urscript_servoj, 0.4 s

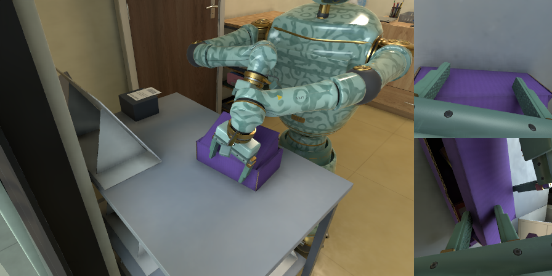R joints 99 19 -78 110 98 -123 37, 554 -30 115, 52 1 -85, 85 1 52, 36. L joints 107 4 -99 43 137 -91 64, 671 25 51, -1 -26 -96, 1 -96 26, 100. Torso joints 191. Base. Camera 1149 375 534, -62 -55 -55, -67 75 0
servoj([1.7234, 0.3273, -1.3609, 1.9248, 1.7160, -2.1541, 0.6384]) # right
rq_move(173) # right
servoj([1.8708, 0.0726, -1.7223, 0.7512, 2.3908, -1.5917, 1.1131]) # left
rq_move(24) # left
set_torso([0.191])
set_base([0.000, 0.000, 0.0000])

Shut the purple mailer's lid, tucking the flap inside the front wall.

servoj([1.7027, 0.3288, -1.3610, 1.9514, 1.6844, -2.1698, 0.6602]) # right
rq_move(175) # right
servoj([1.8713, 0.0725, -1.7219, 0.7508, 2.3915, -1.5932, 1.1121]) # left
set_base([0.000, 0.000, 0.0005])
